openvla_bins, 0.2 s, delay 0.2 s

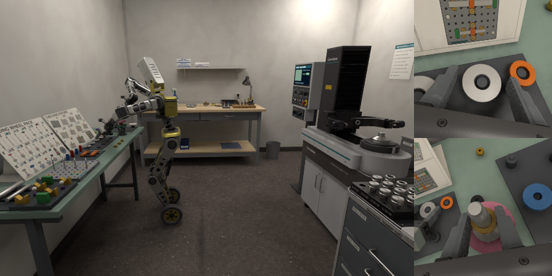R -782 -213 2016, -68 68 29, 13 -27 95, 33. L -903 -14 1899, -70 55 46, 39 -25 89, 66. Base. Camera 501, 0 -96 -27

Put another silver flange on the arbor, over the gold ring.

127 133 129 128 128 128 0 128 129 128 128 128 130 94 128 128 128
